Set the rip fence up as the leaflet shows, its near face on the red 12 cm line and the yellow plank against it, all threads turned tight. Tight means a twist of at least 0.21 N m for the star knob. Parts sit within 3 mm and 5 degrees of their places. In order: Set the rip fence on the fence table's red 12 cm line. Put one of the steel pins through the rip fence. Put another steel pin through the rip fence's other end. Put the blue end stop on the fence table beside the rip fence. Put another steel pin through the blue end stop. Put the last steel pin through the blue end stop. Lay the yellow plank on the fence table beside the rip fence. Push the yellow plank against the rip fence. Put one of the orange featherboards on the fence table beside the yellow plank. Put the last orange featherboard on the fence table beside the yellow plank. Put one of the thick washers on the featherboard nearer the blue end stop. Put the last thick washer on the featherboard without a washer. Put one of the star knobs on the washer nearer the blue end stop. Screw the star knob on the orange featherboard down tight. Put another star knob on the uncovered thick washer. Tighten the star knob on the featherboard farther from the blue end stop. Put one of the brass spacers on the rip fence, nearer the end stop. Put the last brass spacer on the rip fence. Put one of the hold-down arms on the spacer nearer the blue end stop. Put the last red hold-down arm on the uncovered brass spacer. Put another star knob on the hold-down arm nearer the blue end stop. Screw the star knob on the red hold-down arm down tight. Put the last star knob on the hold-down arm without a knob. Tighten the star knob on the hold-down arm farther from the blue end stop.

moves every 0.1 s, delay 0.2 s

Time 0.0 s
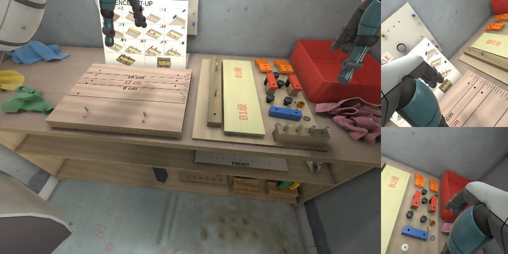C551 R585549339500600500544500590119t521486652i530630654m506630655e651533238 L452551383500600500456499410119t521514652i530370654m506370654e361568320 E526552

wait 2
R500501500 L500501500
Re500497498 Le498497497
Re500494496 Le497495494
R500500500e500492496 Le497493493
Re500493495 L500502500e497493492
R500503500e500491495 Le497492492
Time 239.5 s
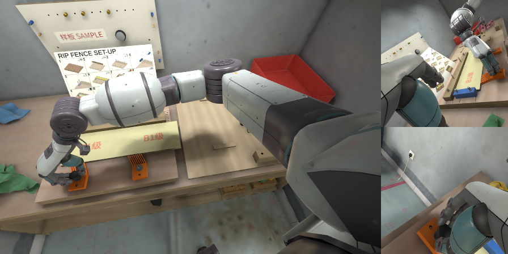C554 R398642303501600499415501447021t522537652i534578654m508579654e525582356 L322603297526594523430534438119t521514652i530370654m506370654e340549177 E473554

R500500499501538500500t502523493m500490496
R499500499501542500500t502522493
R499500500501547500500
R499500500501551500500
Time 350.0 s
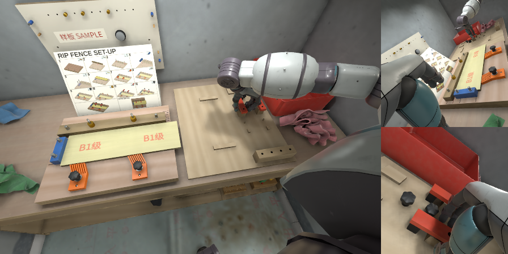C554 R563648388500600499598500518041t521527653i534589654m509589654e632567331 L322603297526594523429534438119t521514652i530370654m506370654e340549176 E473554

Rt500507500i500496500m500495500
Rt500510500i500493500m500492500
Rt500511500i500490500m500490500
Rt500510500i500489500m500489500
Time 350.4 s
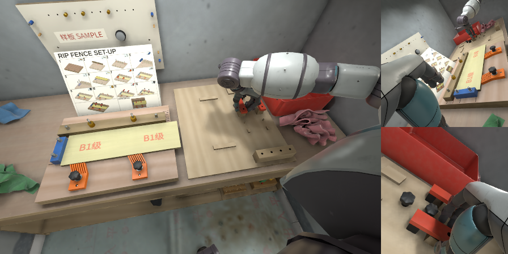C554 R563648388500600499598500518033t521532653i534586654m509585654e633567331 L322603297526594523430534438119t521514652i530370654m506370654e340549176 E473554

Rt500504499i499500500m500498499
Rt501515495i499496498m499494496
Rt503526490i498492496m499490494
Rt503528490i499488496m499487494
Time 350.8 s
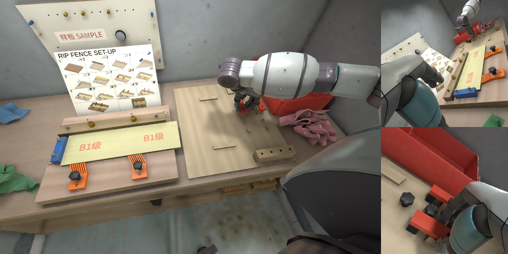C554 R563648388500600500598500518025t521535655i534580655m510580656e633567331 L322603297526594523429534438119t521514652i530370654m506370654e340549177 E473554

Ri498487496m499486494
hold
Rm499486495
Ri499486496
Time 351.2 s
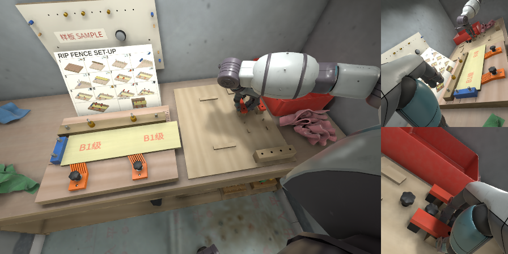C554 R563648388500600499598500518022t522539653i533581654m509581654e633567331 L322603297526594523429534438119t521514652i530370654m506370654e340549177 E473554

R500498501
R500488501
R500477500
R500472499
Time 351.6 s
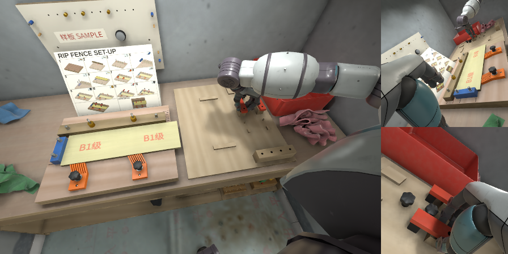C554 R563648388500600499598500518022t522538653i534581654m509580654e633567331 L322603297526594523429534438119t521514652i530370654m506370654e340549176 E473554

R496473498500499500500e501490502
R484478493500492500500e498493504
R469482487500483500500
R454486481500475499500
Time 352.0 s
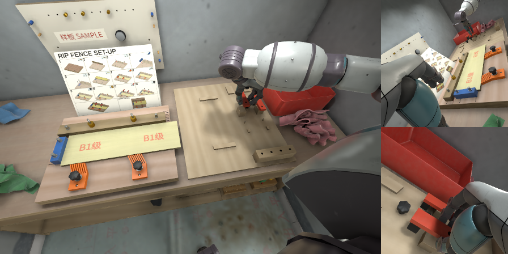C554 R562636388500600500598500520022t522538653i534581654m509580654e634563331 L322603297526594523429534438119t521514652i530370654m506370654e340549177 E473554

R444488478500469499500
R441490478500467500500e482508514
R440491479500467501500e479506515
R440493481500467501500e477507516
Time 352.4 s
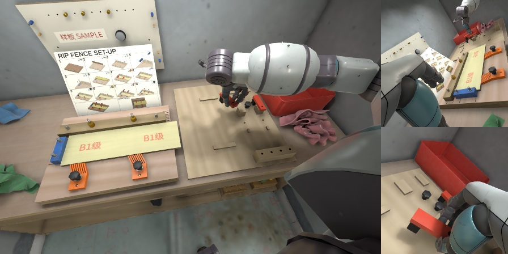C554 R541630380501600500583499556022t522538653i534581654m509580654e629565335 L322603297526594522429534438119t521514652i530370654m506370654e340549177 E473554

R440495482499467501500e475508516
R440495483499467501500e475509515
R439494485500467501500e474505515
R439496485500466501500e473504515
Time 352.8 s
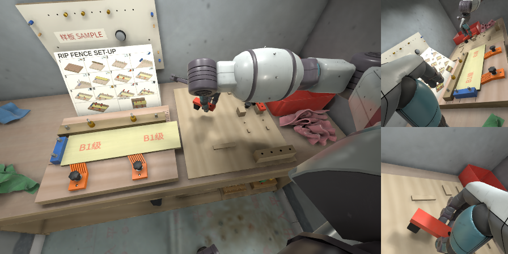C554 R515627371501600500546500589022t522538653i534581654m509580654e618569342 L322603297526594522429534438119t521514652i530370654m506370654e340549177 E473554

R439496486500466501500e473503514
R439497487499467501500e473504514
R438496490500467502500e472502513
R438498490499467502500e472502513
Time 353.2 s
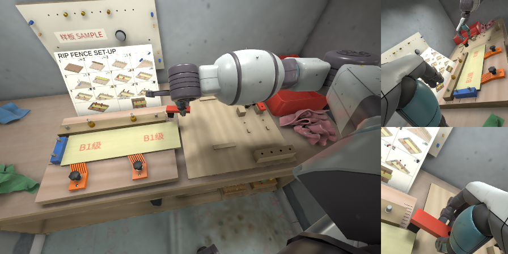C554 R492625365502600500504500600022t522538653i534581654m509580654e606571349 L322603297526594522429534438119t521514652i530370654m506370654e340549177 E473554

R438497491499467502500e470500512
R438498492499467502500e468499512
R437498493500466502500e466498511
R437500494499466502500t501526491e463498511
